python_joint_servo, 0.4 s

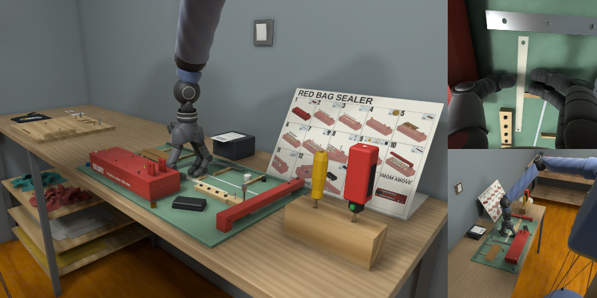R joints 81 20 -120 91 -58 -8 149, 713 -66 11, -2 0 -100, 98 20 -2, 22, tips 0 -23 159, 15 21 160, -15 21 160. Torso joints 899. Camera 261 -917 406, 54 79 -30, 82 -57 0
arm.servo_j([1.422, 0.356, -2.094, 1.580, -1.009, -0.135, 2.592])
arm.gripper.move(0.022)
arm.move_thumb(0.000, -0.023, 0.159)
arm.move_index(0.015, 0.021, 0.160)
arm.move_middle(-0.015, 0.021, 0.160)
torso.move(0.899)

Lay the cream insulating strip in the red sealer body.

arm.servo_j([1.419, 0.355, -2.094, 1.578, -1.008, -0.133, 2.591])
arm.gripper.move(0.012)
arm.move_thumb(0.000, -0.018, 0.159)
arm.move_index(0.015, 0.016, 0.160)
arm.move_middle(-0.015, 0.016, 0.160)
